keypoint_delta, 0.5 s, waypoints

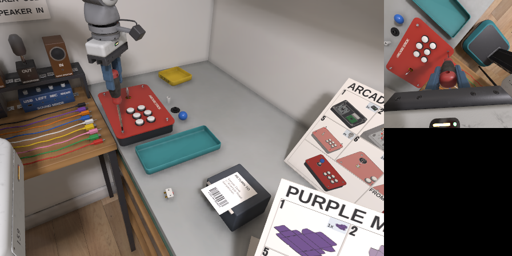R -191 324 576, 0 100 1, -26 1 -97, 31. Base. Camera 554, 4 63 77, 100 -6 0

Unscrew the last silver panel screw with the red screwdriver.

R501500499526500457470499543 B500500500
